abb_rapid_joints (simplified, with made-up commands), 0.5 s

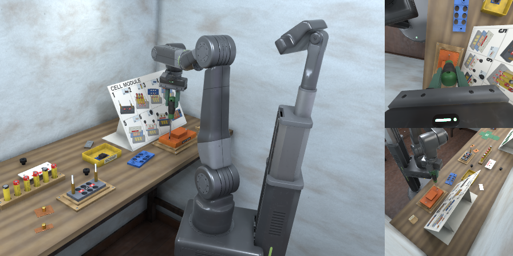R joints 48 18 78 0 84 50, 311 -369 1033, 0 0 -100, 99 -13 0, 31. Torso joints 342. Base. Camera 15 1059 1587, 12 -90 -41, -98 -17 8
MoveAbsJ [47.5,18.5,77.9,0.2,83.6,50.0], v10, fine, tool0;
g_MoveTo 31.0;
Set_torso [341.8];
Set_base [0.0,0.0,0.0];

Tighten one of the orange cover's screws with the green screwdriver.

MoveAbsJ [47.2,18.9,77.7,0.0,83.5,115.4], v10, fine, tool0;
g_MoveTo 21.5;
Set_base [-0.1,0.0,0.0];
